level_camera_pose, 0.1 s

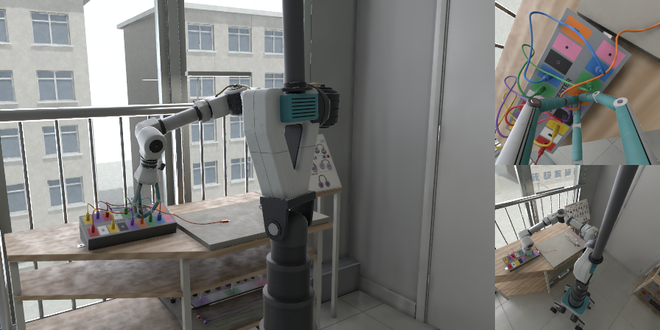R -386 443 1434, -24 94 25, 55 35 -76, 0, tips 0 -3 199, 7 4 199, -7 3 199. Base. Camera 533, 0 18 98, 100 1 0
R404611608476594525555535424000t500500500i500500500m500500500 B500500500

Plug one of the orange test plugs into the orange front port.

R404611608476594525555535424002t500507497i488493495m512494495
